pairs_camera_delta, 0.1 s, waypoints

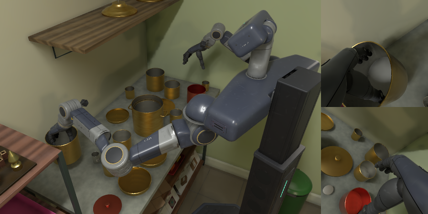R 186 -236 1499, 2 81 58, -83 -32 46, 96, tips 15 -12 123, 21 106 124, 4 106 125, -13 107 122, -28 104 102. L -419 154 1202, 11 84 54, 89 16 -43, 96, tips 11 -5 127, 23 -118 118, 4 -119 125, -14 -117 118, -28 -81 110. Base. Camera 970, -1 -81 -58

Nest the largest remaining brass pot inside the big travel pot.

R: position x=+1 y=+0 z=+1 rotation rx=+0.3 ry=-0.2 rz=+0.1 thumb thumb_x=+0 thumb_y=+0 thumb_z=+0 | L: position x=+22 y=-22 z=+4 rotation rx=+0.1 ry=-0.8 rz=-0.6 thumb thumb_x=+5 thumb_y=+40 thumb_z=-17 index index_x=+2 index_y=-11 index_z=-7 middle middle_x=+1 middle_y=-11 middle_z=-6 ring ring_x=-4 ring_y=-11 ring_z=-7 little little_x=+0 little_y=+0 little_z=+0 | base forward=+0 left=+0 turn_left=+0.0
